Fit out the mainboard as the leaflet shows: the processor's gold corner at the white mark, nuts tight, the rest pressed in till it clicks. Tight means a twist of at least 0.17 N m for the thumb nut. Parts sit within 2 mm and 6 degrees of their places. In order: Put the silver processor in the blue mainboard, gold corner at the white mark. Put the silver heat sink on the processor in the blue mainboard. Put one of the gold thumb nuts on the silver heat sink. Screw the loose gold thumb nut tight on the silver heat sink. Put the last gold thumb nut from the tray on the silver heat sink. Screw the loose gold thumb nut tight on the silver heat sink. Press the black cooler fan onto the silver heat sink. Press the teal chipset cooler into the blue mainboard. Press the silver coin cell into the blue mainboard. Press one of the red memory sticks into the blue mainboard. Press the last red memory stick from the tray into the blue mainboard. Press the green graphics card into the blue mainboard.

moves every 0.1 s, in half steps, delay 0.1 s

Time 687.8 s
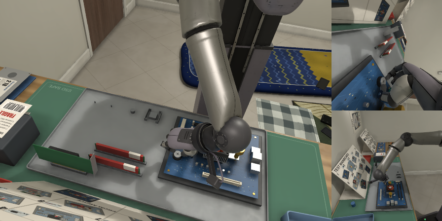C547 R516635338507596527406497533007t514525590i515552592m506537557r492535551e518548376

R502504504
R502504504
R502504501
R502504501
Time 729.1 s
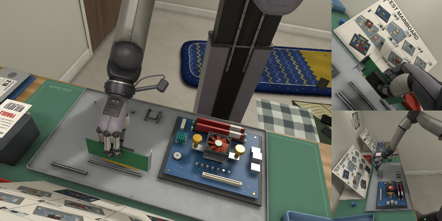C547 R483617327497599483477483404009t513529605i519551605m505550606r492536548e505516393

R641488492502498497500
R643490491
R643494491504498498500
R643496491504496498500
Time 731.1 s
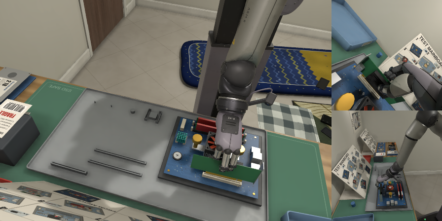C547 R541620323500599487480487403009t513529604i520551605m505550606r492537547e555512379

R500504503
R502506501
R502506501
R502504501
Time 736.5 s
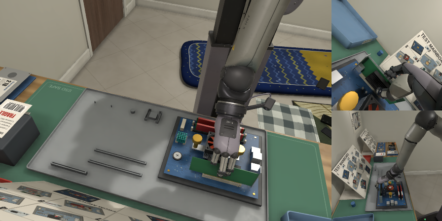C547 R540623323500599487477487403024t512521604i520557606m505557605r492534555e556515377

R467422535489502504500e496438538
R450414550484502508500e488434544
R439414561479502507500t500496500i500504500m500504500e478434547
R432422566478504508500t500490500i500511500m500511500e470442545
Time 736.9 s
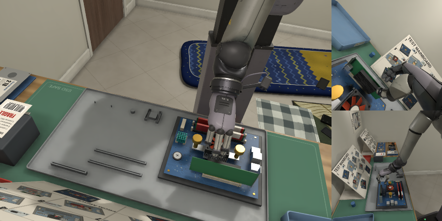C547 R534610328497598480477480405024t512521604i520558606m505558605r492534555e555505383

R432430566479504507500m500510500e466450540
R438444558481504508500e467462532
R449456551485502506500e467474525
R461474540486502504500
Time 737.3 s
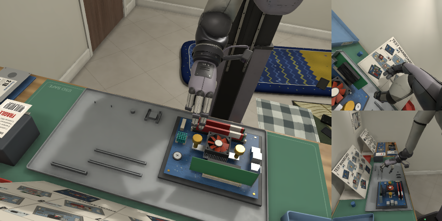C547 R523599338492595469476468408044t512512605i520568606m505568605r492534555e550496390

R471488530490502503500
R484496518
hold
hold
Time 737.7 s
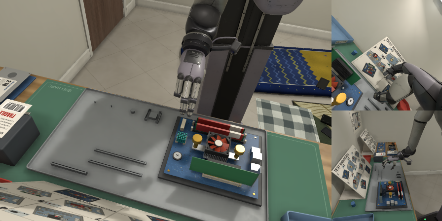C547 R518597343491593464476463410045t512511604i520568606m505568605r492534555e546495391

hold
hold
hold
hold
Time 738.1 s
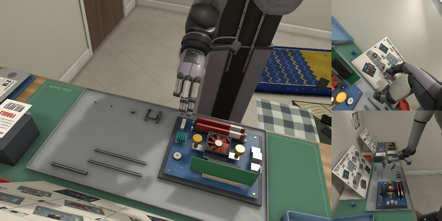C547 R518597343491593464476463410045t512511604i520568606m505568605r492534555e546495391

hold
hold
hold
hold
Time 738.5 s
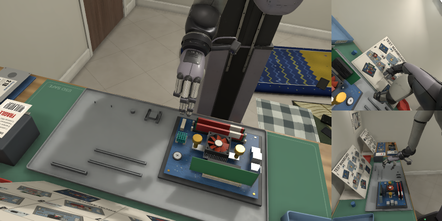C547 R518597343491593464476463410045t512511604i520568606m505568605r492534555e546495391

done
